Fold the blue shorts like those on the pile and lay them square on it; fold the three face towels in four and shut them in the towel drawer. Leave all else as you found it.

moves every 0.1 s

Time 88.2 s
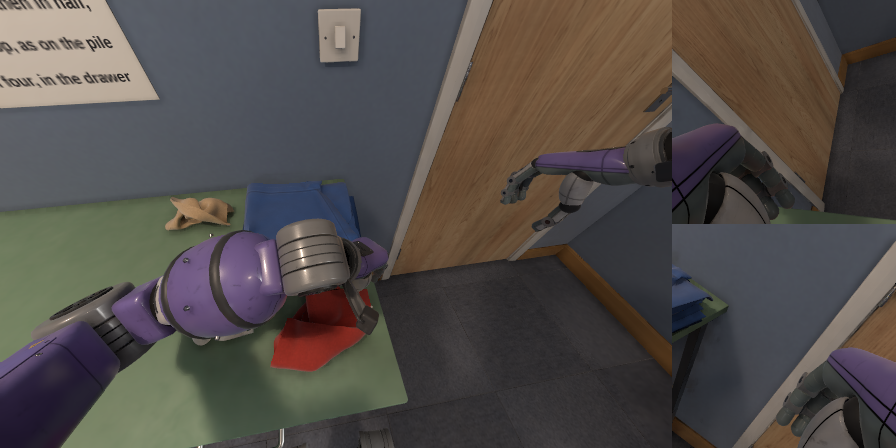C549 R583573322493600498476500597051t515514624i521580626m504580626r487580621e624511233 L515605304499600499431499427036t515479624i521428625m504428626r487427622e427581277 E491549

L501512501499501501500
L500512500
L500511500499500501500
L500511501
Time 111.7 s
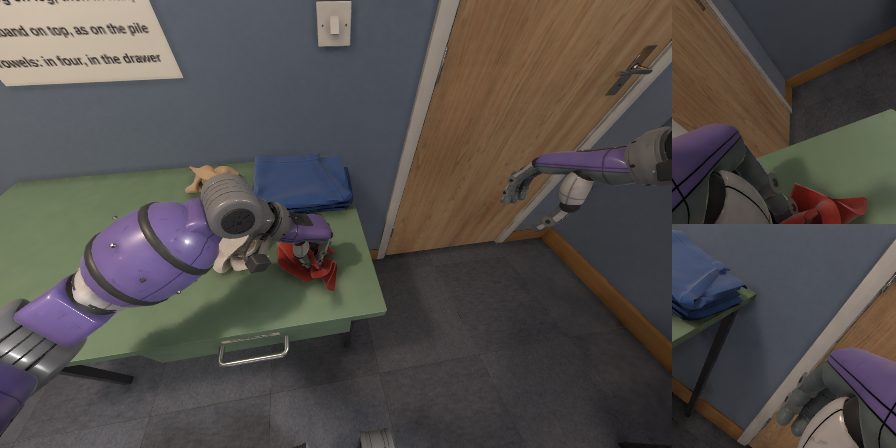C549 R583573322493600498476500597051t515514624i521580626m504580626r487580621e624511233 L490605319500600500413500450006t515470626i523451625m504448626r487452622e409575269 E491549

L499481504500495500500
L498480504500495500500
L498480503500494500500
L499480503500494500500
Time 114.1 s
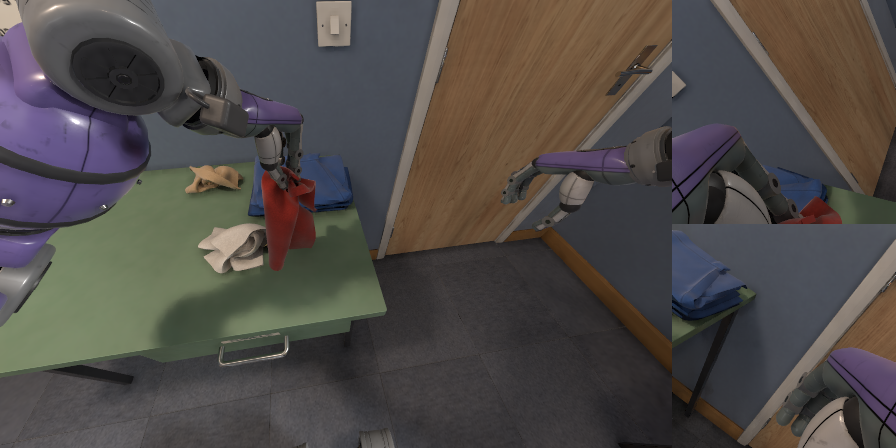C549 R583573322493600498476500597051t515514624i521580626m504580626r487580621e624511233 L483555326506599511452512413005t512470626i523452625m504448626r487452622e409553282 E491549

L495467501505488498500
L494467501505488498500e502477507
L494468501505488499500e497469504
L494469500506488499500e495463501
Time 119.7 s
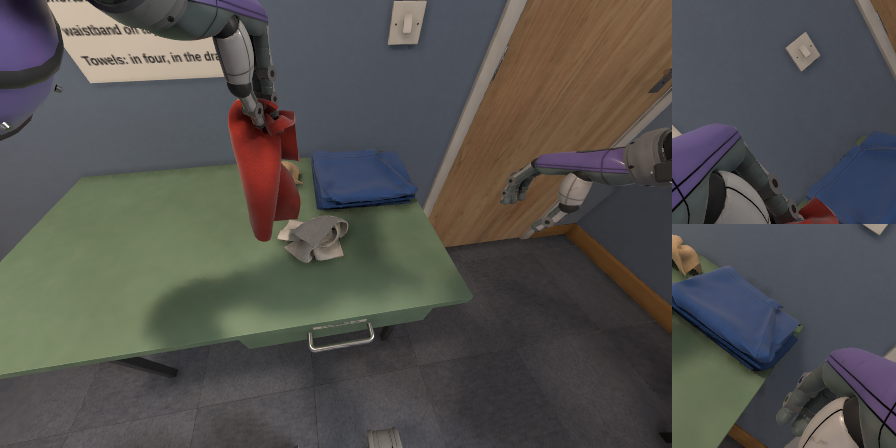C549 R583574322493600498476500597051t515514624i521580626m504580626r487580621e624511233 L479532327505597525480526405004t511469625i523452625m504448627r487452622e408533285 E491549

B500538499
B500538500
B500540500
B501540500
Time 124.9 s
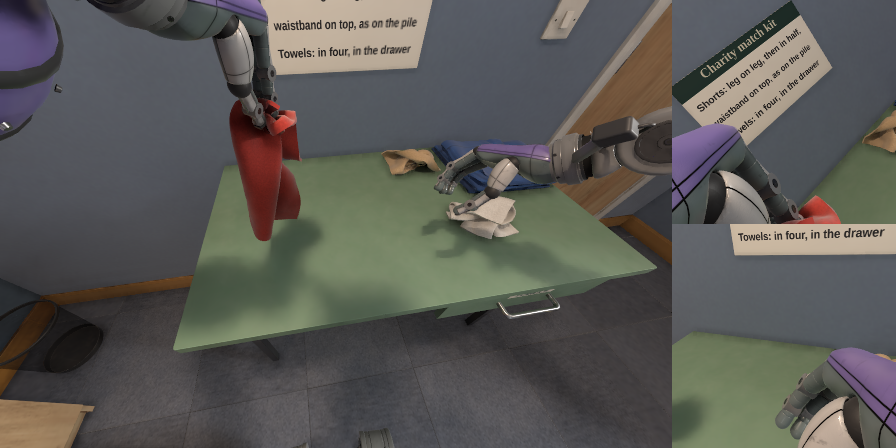C549 R551571329439579489480499598045t515517624i521577625m504577625r487577621e626528248 L479532327505597525480526405004t511469625i523452625m504448627r487452622e409533285 E491549

R467500507497501518500
R468499507497501518500
R468500507496501518500
R467500508496502518500
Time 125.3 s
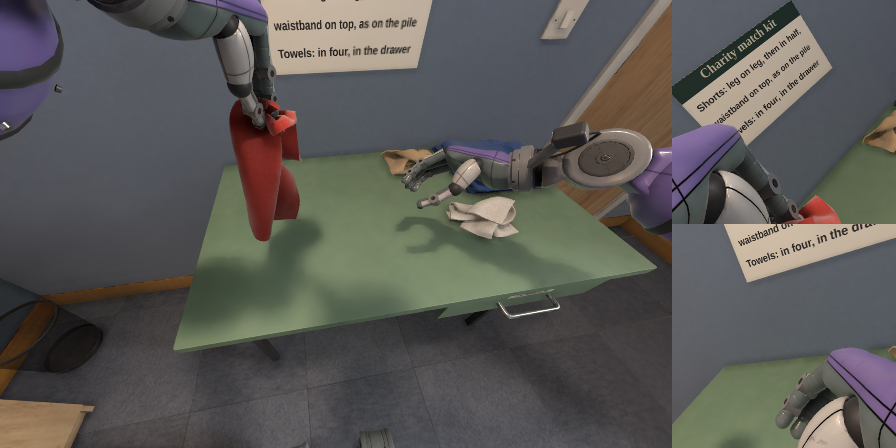C549 R536571333420559486482499598045t515517624i521577625m504577625r487577621e624538256 L479532327505597525480526405004t511469625i523452625m504448627r487452622e409533285 E491549

R467500507497502518500
R467500507497501518500
R469500507496501517500
R474500506497501514500
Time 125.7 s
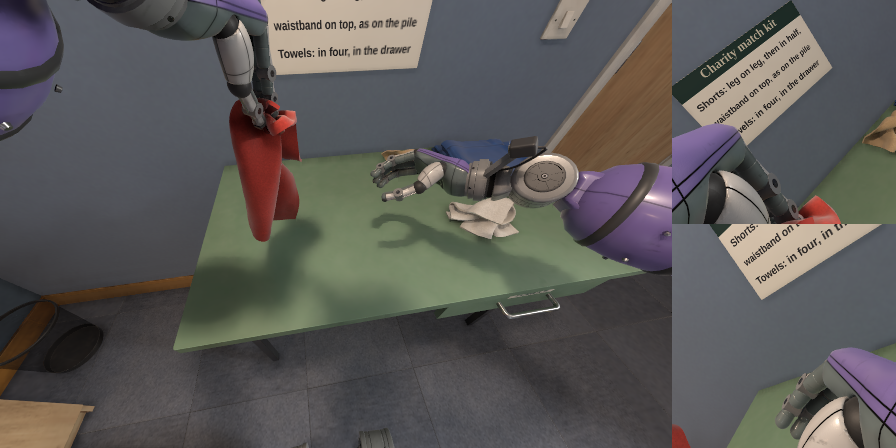C549 R522569336408535485484500599045t515517624i521577625m504577625r487577621e620550264 L479532327505597525480526405004t511469625i523452625m504448627r487452622e409533285 E491549

R481501504498501510500
R491500502499501505500
hold
R500500499
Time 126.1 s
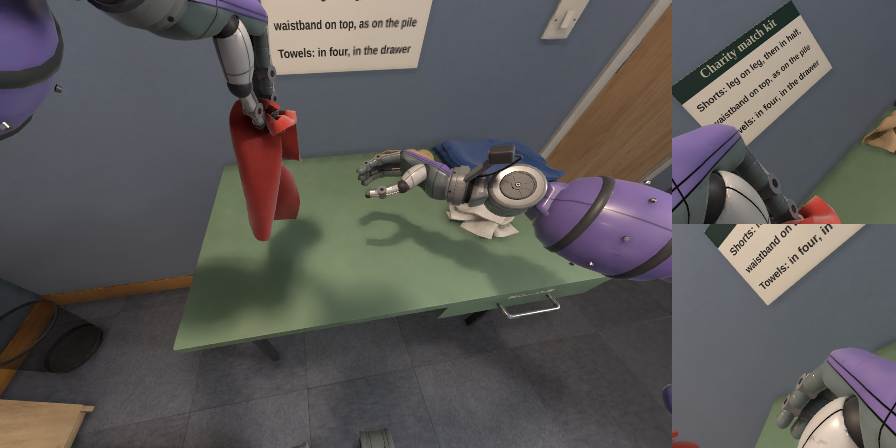C549 R516569337405526485485500599045t515517624i521577625m504577625r487577621e617556266 L479532327505597525480526405004t511469625i523452625m504448627r487452622e409533285 E491549

hold
R499501500t500503500i500497500m500497500r500497500
R495504500500499501500t500504500i500498500m500498500
R491507499499498503500t501514498i500493499m500496499
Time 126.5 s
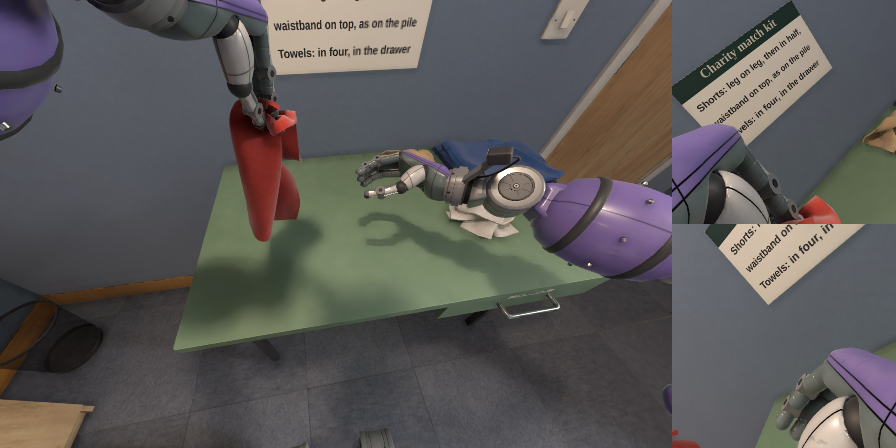C549 R516570337404525485484500599041t515519625i521575625m504575625r487575621e617557266 L479532327505597525480526405004t511469625i523452625m504448627r487452622e409533285 E491549

R485512499499497504500t500503500i500498500m500499500
R480516499499497505500t500499500m500499500e486523507
R478516498499496505500
R477515497499496505500
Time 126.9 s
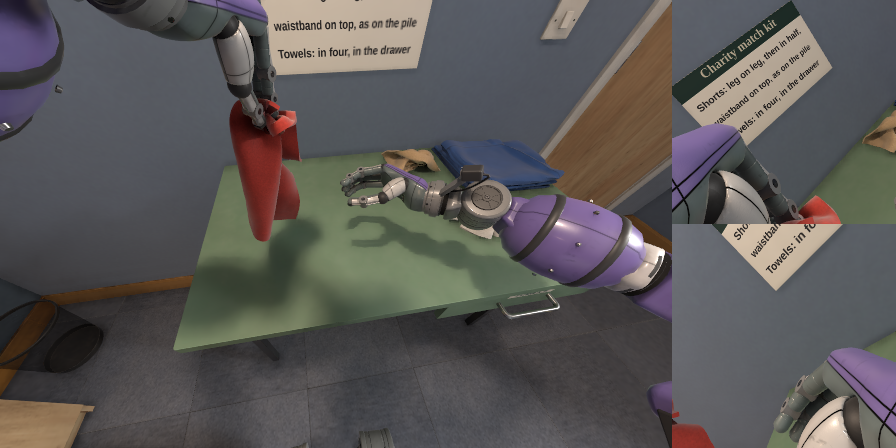C549 R508576336404518479479500598036t515522624i521572625m504573625r487574621e611566269 L479533327505597525480526405004t511469625i523452625m504448627r487452622e409533285 E491549

R476513497499497504500
R475512497499498504500t500499500
R474510497500498503500
R474508496499499503500
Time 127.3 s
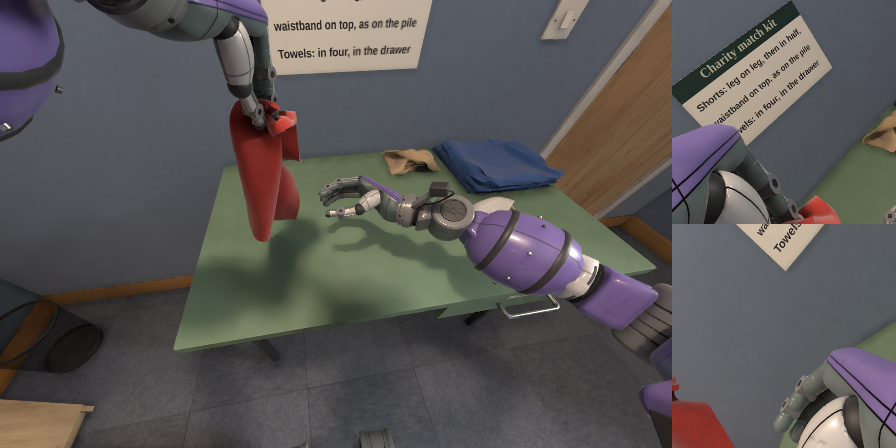C549 R497581335404512475475500597037t515521624i521572625m504573625r487574621e603576272 L479533327505597525480526405004t511469625i523452625m504448627r487452622e408533285 E491549

R474505496
R474504496500500501500
R474503495500500501500
R475502495500500501500
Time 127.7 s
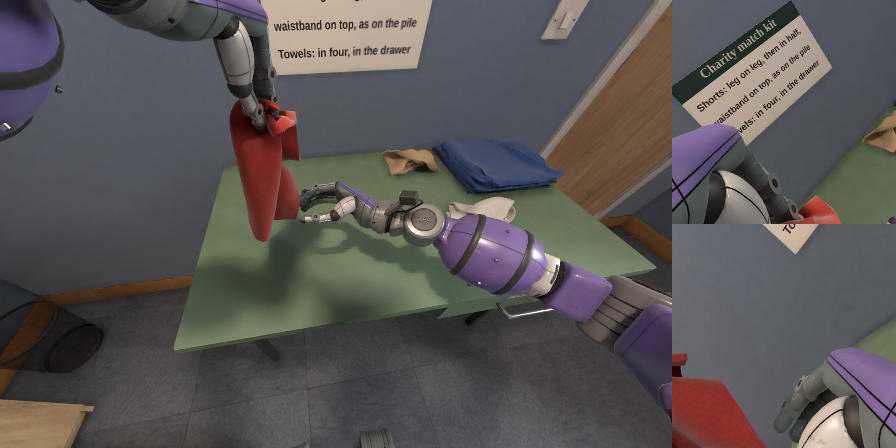C549 R485583333404510475474500597038t515520624i521572625m504573625r487574621e597578277 L479533327505597525480526405004t511469625i523452625m504448627r487452622e409533285 E491549

R480501496500500501500
R485501498
R493501499
R498500500
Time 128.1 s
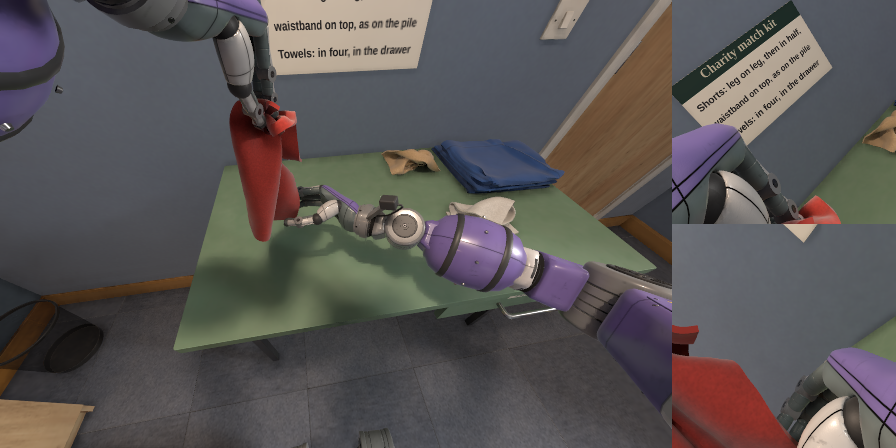C549 R478583332404509474474500597038t515520624i521572625m504573625r487574621e594577281 L479533327505597525480526405004t511469625i523452625m504448627r487452622e409533285 E491549

hold
hold
Rt500501500i500499500m500499500r500499500
Rt500505500i500495500m500495500r500495500
hold
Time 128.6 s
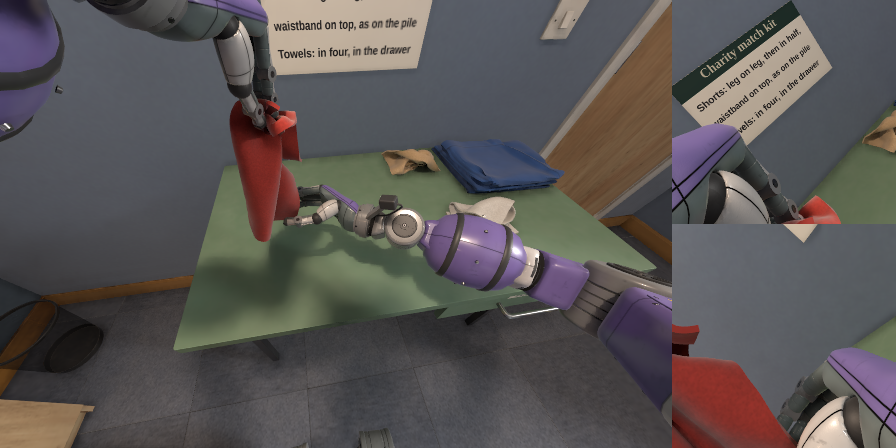C549 R478583332404509475474500597033t515523624i521570625m504571625r487572621e594577282 L479533327505597525480526405004t511469625i523452625m504448627r487452622e408533285 E491549

Ri500495500m500495500r500495500
Rt500504500i500495500m500495500r500495500
Rt500504500i500495500m500495500r500495500
Ri500495500m500495500r500495500
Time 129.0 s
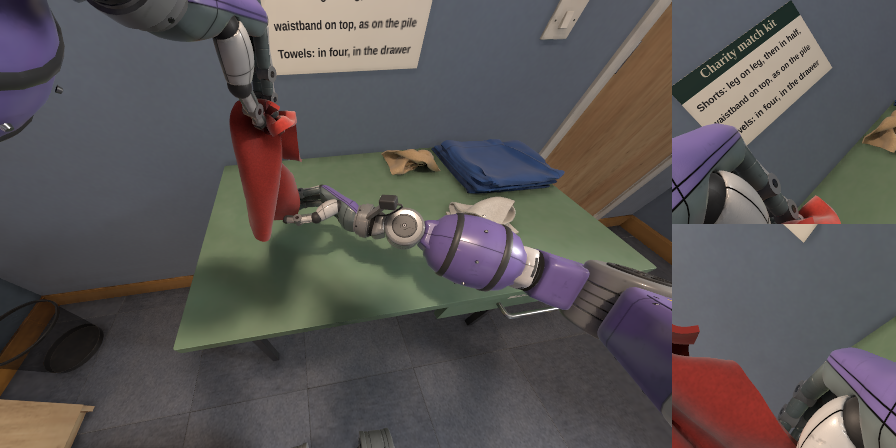C549 R478583332404509475474500597022t515528624i521564625m504565625r487566621e594577282 L479533327505597525480526405004t511469625i523452625m504448627r487452622e408533285 E491549

Rt500504500i500495500m500495500r500495500
Rt500504500i500495500m500495500r500495500
Rt500504500i500495500m500495500r500495500
Rt500504500i500495500m500495500r500495500
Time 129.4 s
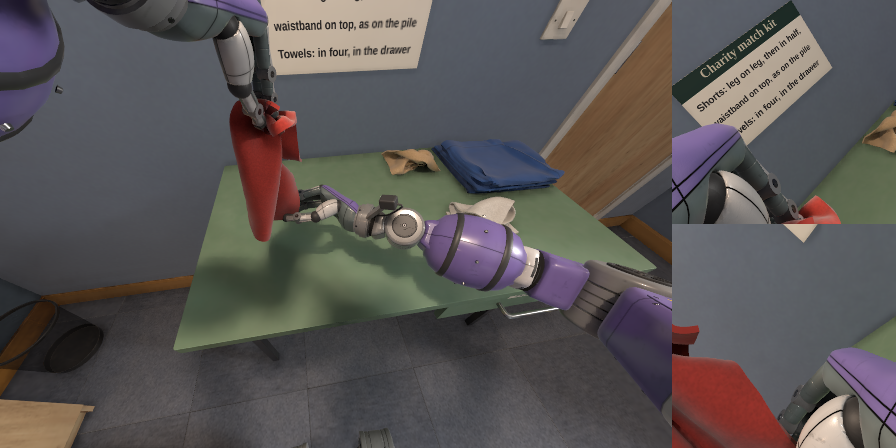C549 R478583332404509475474500597011t515532624i521558626m504559625r487560621e594577282 L479533327505597525480526405004t511469625i523452625m504448627r487452622e408533285 E491549

Rt500504500i500494500m500495500r500495500
Rt500504500i500494500m500495500r500495500
Rt500504500i500494500m500495500r500495500
Rt500505500i500494499m500495500r500495500
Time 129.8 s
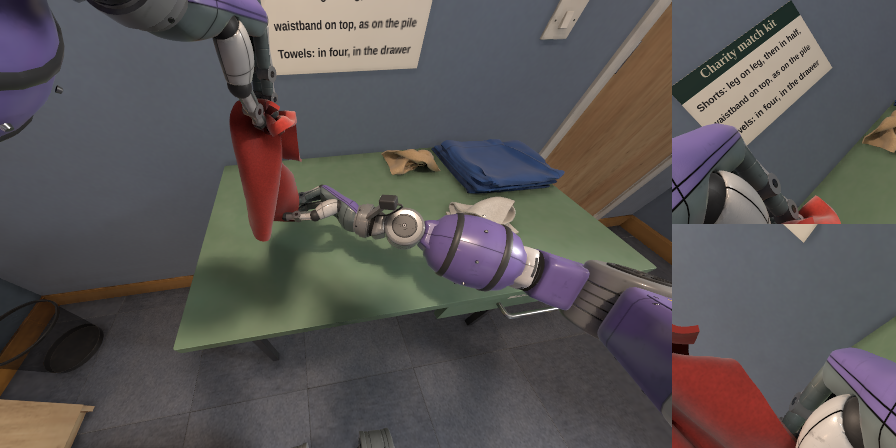C549 R478583332404509475474500597003t515535625i521553626m504553626r487554622e594577282 L479533327505597525480526405004t511469625i523452625m504448627r487452622e408533285 E491549

Rt500506500i500494499m500494500r500495500
Rt499507499m500494499r500495500
Rt500508498i500493498m500497499r500496500
Rt501517495i499490496m501495497r500497500
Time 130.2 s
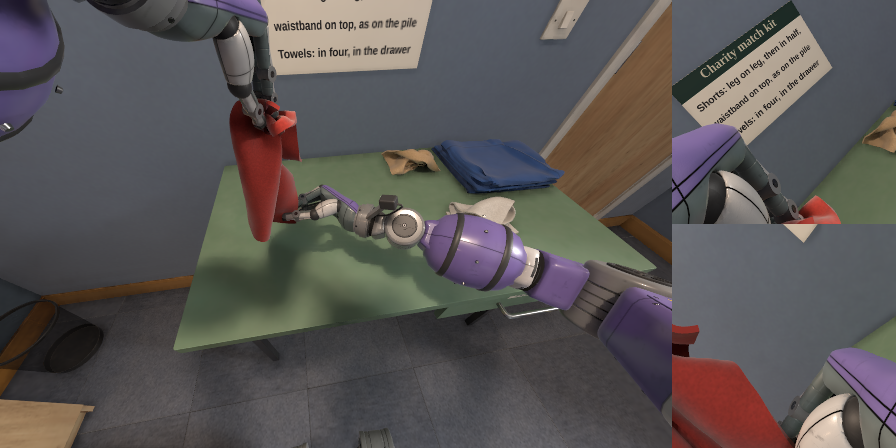C549 R478583332404509475474500597001t515534626i521551626m504550626r487548622e594577282 L479533327505597525480526405004t511469625i523452625m504448627r487452622e408533285 E491549

Rt502523492i499486495m501494497
Rt502523491m501494496
Rt501523492
Rm500494497
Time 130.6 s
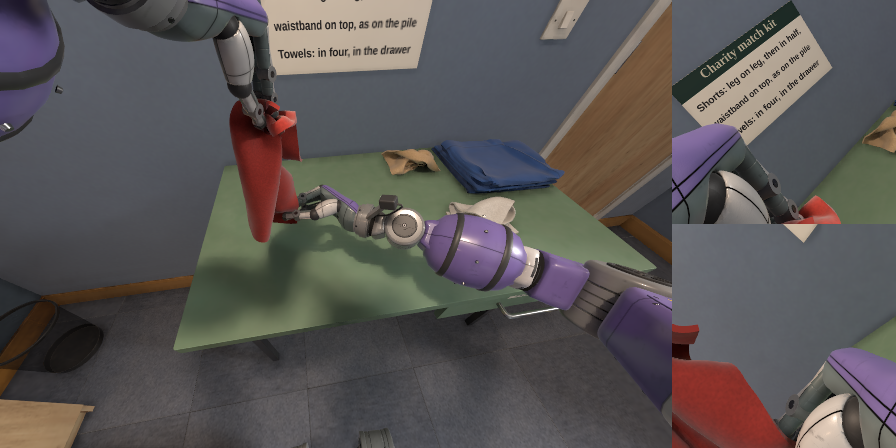C549 R478583332404509475474500597000t515537625i525549625m504550625r487547622e594577282 L479533327505597525480526405004t511469625i523452625m504448627r487452622e408533285 E491549

hold
Ri495488495
Rm501493497
hold
hold
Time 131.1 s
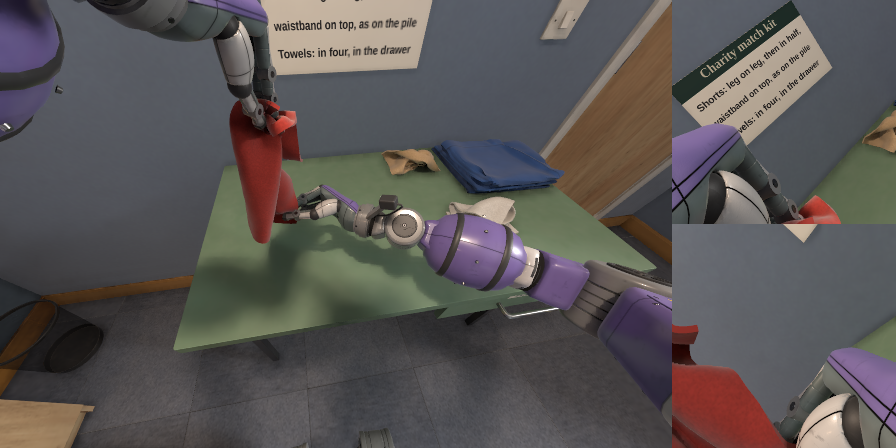C549 R478583332404509475474500597000t513537625i523549625m504550626r487547622e594577282 L479533327505597525480526405004t511469625i523452625m504448627r487452622e408533285 E491549

hold
hold
hold
hold
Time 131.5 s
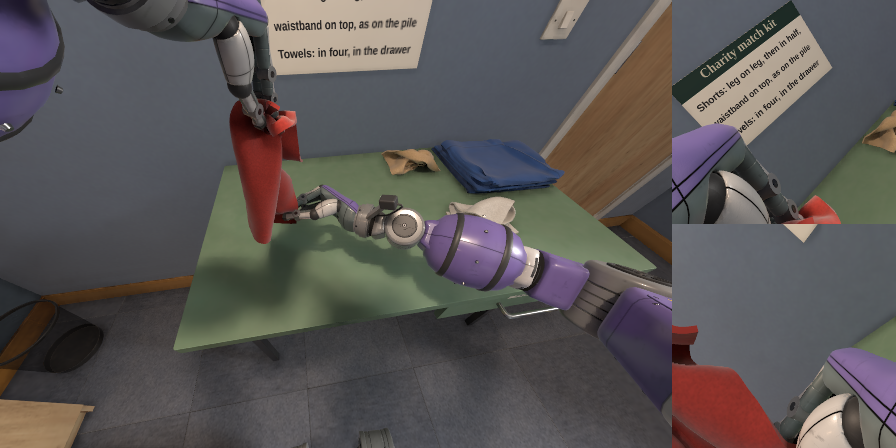C549 R478583332404509475474500597000t513537625i523549625m504550626r487547622e594577282 L479533327505597525480526405004t511469625i523452625m504448627r487452622e408533285 E491549

hold
hold
hold
hold
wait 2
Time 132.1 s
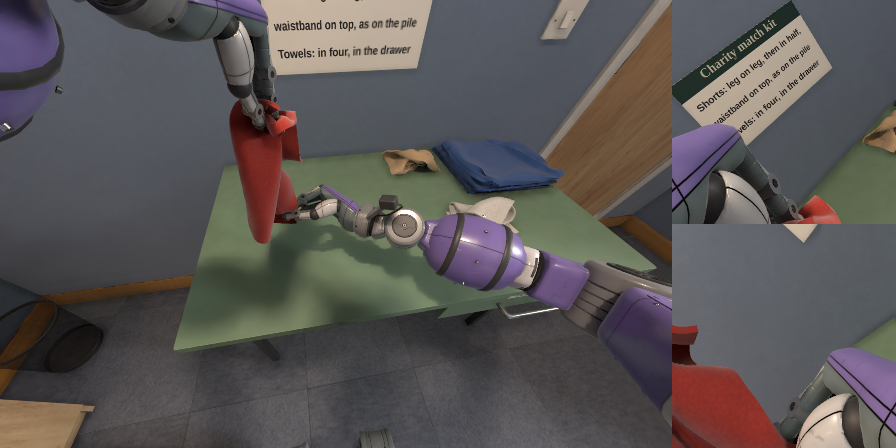C549 R478583332404509475474500597000t513537625i523549625m504550626r487547622e594577282 L479533327505597525480526405004t511469625i523452625m504448627r487452622e408533285 E491549

Re500503498
Re498508495
Re496513491
Re493518488
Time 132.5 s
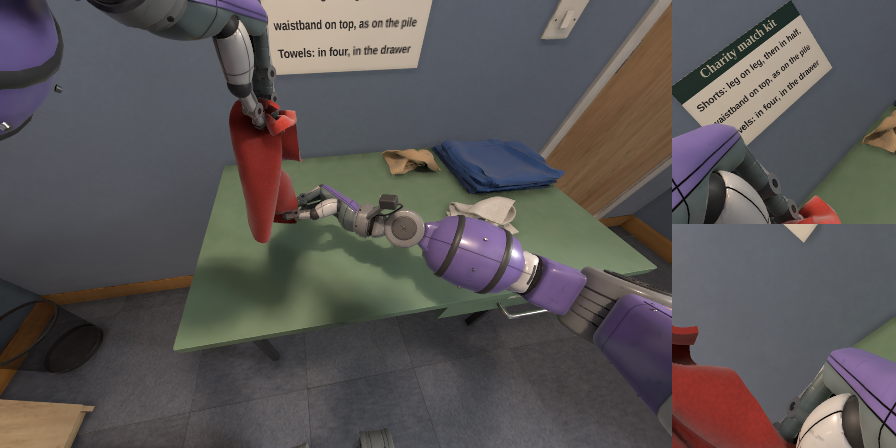C549 R478583332404509474474500597000t513537625i523549625m504550626r487547622e593580280 L479532327505597525480526405004t511469625i523452625m504448627r487452622e408533285 E491549

R500500500e491520486
R504498500500501499500e496513489 L499500500
R510494501500501498500 L498500500
R518490502501501496500 L496500499
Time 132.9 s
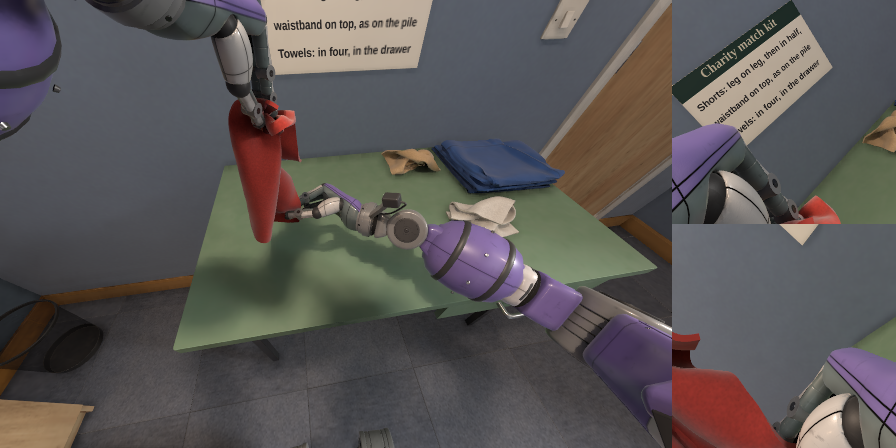C549 R480582332404510475475500597000t513537625i523549625m504550626r487547622e592584275 L479532327505597525480526405004t511469625i523452625m504448627r487452622e408533285 E491549

R525485502501501494500 L495500498
R528481502501501493500 L494501498
R527479502502502493500 L493501499
R524478501502502493500 L492502499
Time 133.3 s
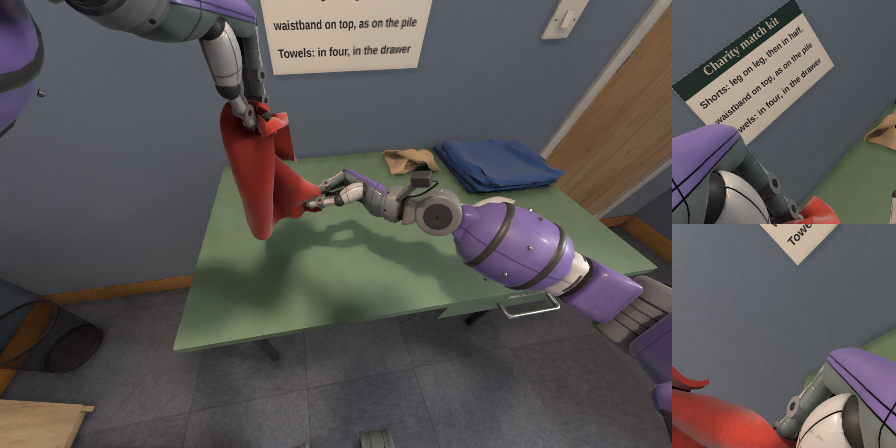C549 R492575333405520478478501597000t513537625i523549625m504550626r487547622e602575274 L476533326505597525480526405004t511469625i523452625m504448627r487452622e406534283 E491549

R522475501502501492500 L491502498
R519471500503501491500 L491503498500499500500
R514469499503502491500 L490503499
R511467499503502491500 L489503499499499500500
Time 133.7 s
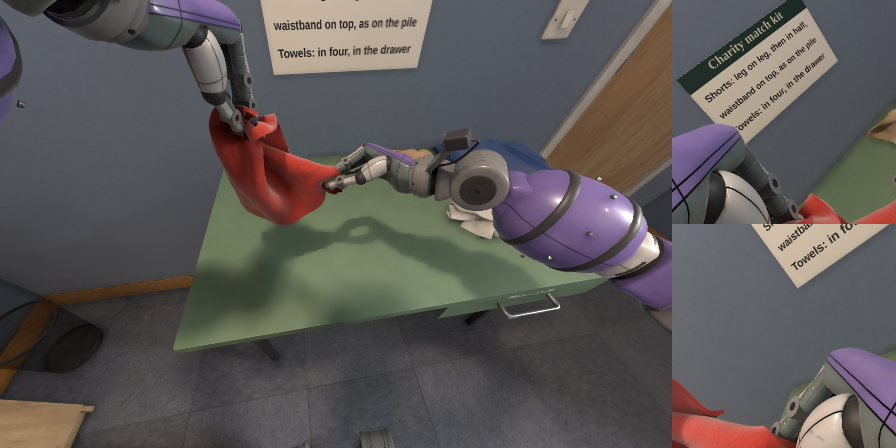C549 R500563333407533482480500598000t513537625i523549625m504550626r487547622e608565275 L472534326505597525481526405004t511469625i523452625m504448627r487452622e403535280 E491549

R509466499503502491500 L490504498499498500500
R507466498504502491500 L490505498499498500500
R507466498504502491500 L490505499499498500500
R505466498504501492500 L490506499498498500500
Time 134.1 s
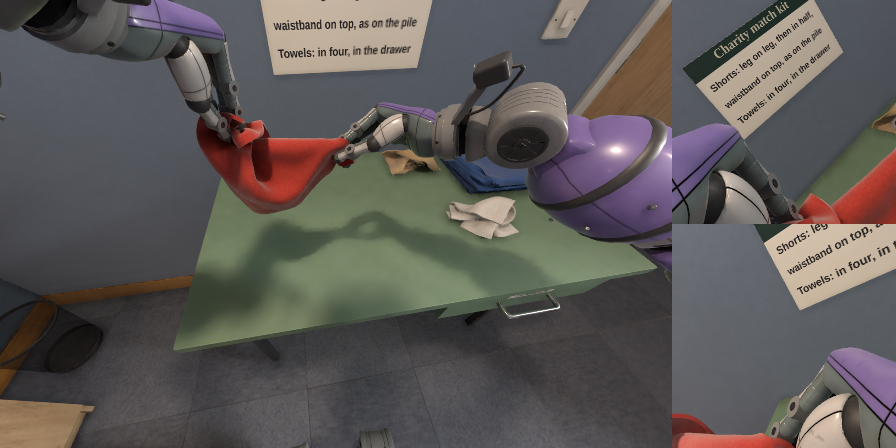C549 R504549332412546487483497599000t513537625i523549625m504550626r487547622e610557278 L468536325504597524484525404004t511469625i523452625m504448627r487452622e400537277 E491549

R504465498504501492500t504522492e497479513 L491506499498497501500
R503465498504501492500 L491506499498497501500
R502466498504501492500 L490506498498497500500i497510496
R501470498503501494500 L491506498
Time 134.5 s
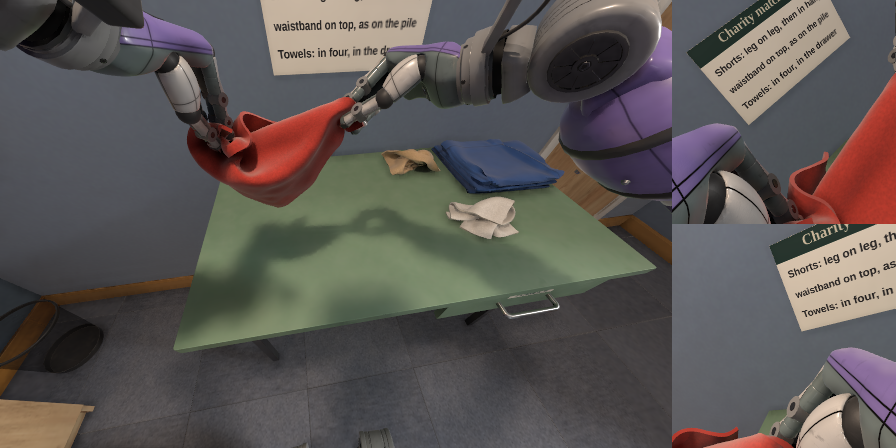C549 R505534332419557491485493599000t513537625i523549625m504550626r487547622e607548285 L464539324503598521488521403004t510469625i522453625m504448627r487452622e397538275 E491549

R500477499502501495500 L494504499499498500500
R500486500502500497500 L497502500
R501494500
hold
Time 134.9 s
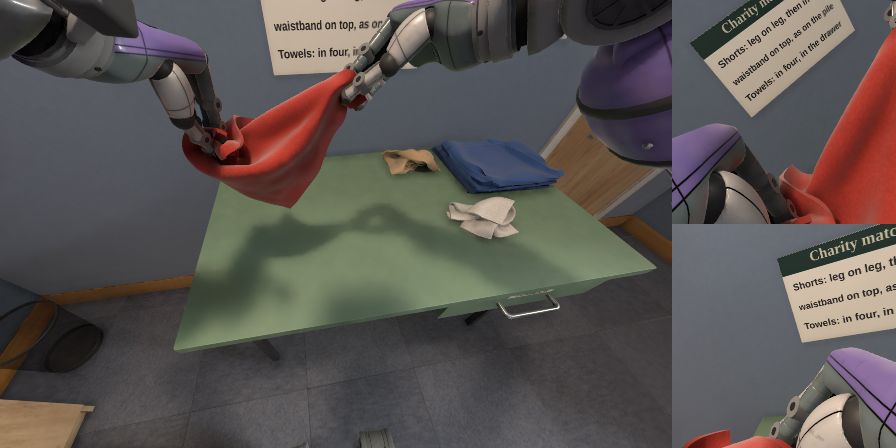C549 R506528332421561493485491598000t513537625i523549625m504550626r487547622e605545288 L462540324503598521489521403004t510469625i521452625m503448627r487452622e396539274 E491549

R500500500
hold
hold
R500498500 Lt507476493i499509497m501507497r500500499
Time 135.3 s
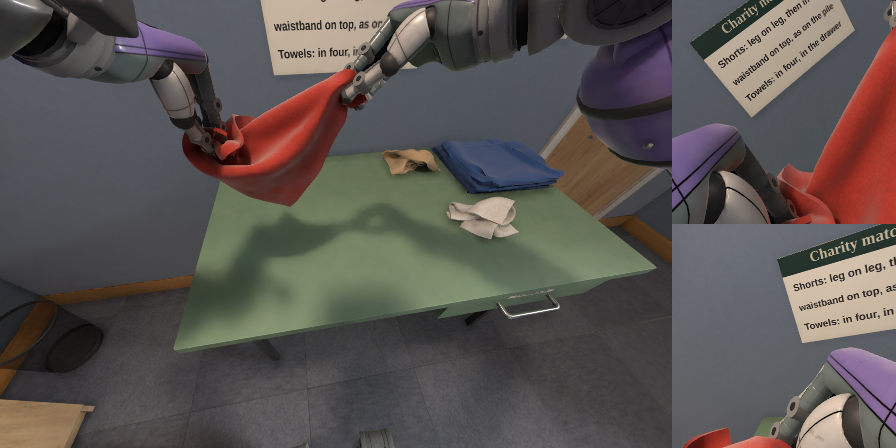C549 R506528332421561493485491598000t513537625i523549625m504550626r487547622e605545288 L462540324503598520489521403004t510469625i521452625m503448627r487452622e396539274 E491549

R500497500500500499500 Lt506489497i500496501m500497499r500492500
R500497500 Lt505505499i501481502m500483499r499480502
R500497500 Lt505514499i501472501m500478499r500472501
R501497500 Lt504517499i500474498r501479500
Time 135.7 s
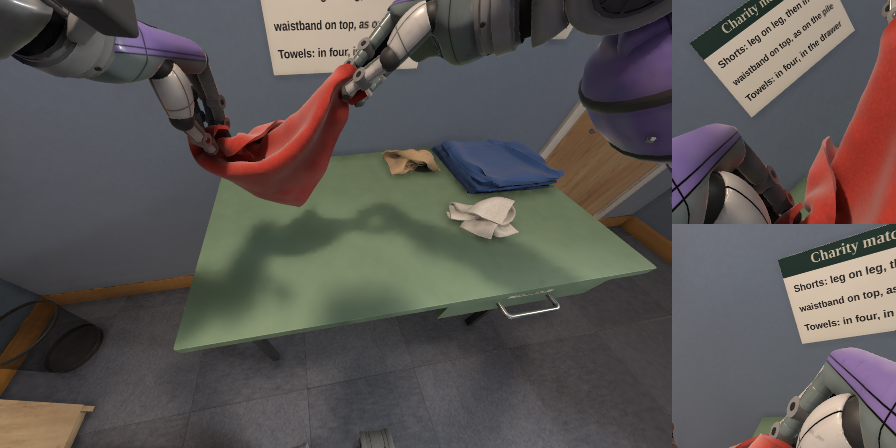C549 R506527332422562493485491598000t513537625i523549625m504550626r487547622e605544289 L462540324503598520489521403022t514472625i521438627m503434626r486434624e396539274 E491549

R500497500500500499500 Lt501512500m501488500r501490498
R500497500 Lt500504500i500495499m500495499r501497498
R500497500 L500499500
R500497500500501499500
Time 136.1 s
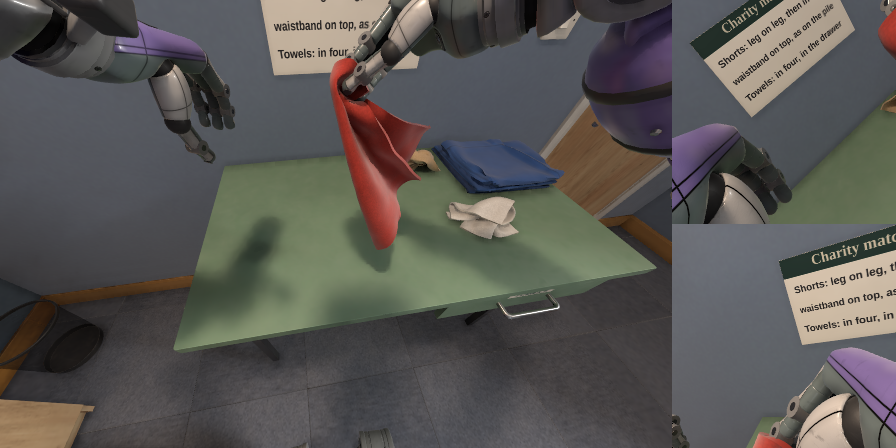C549 R506525332422563493485492598000t513537625i523549625m504550626r487547622e604543289 L462540324503598520489521403046t515484624i521422625m504423625r488423622e396538274 E491549

R500497500
R500497500501500499500
R500497500
hold
